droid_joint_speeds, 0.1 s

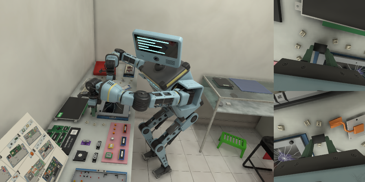R joints 142 63 -98 126 100 -91 90, 430 -278 39, 0 0 -100, -47 -88 0, 39. L joints 129 4 -85 53 90 -97 21, 642 33 38, -1 0 -100, -47 -88 1, 39. Torso joints 256. Base. Camera 862 983 742, -42 -77 -48, -89 44 9

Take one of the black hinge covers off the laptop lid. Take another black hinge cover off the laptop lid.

[-0.16, 0.03, -0.08, 0.02, -0.18, 0.14, -0.02, 1.00, -0.08, -0.01, -0.16, -0.02, 0.03, 0.17, -0.01, 1.00, 0.006, 0.000, 0.000, 0.00]
